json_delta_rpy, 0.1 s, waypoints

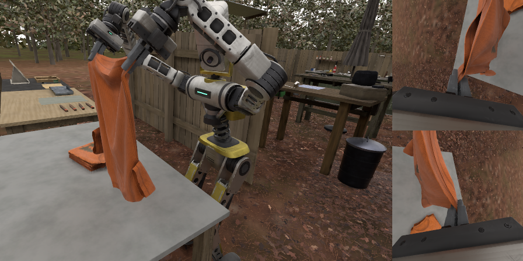R 550 -68 1298, 57 28 -77, 80 4 60, 3. L 536 229 1298, 59 -22 -77, -80 -4 -60, 3. Base. Camera 733 772 1347, -57 -74 -35, -80 60 6

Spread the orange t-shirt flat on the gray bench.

{"right": {"position": {"x": 21.9, "y": 1.3, "z": -2.4}, "rotation": {"roll": 0.2, "pitch": -3.2, "yaw": -0.1}, "grip": 0.00}, "left": {"position": {"x": 22.3, "y": 2.0, "z": -2.4}, "rotation": {"roll": 0.3, "pitch": -3.1, "yaw": 0.0}, "grip": 0.00}, "base": {"forward": 0.3, "left": 0.2, "turn_left": 0.0}}
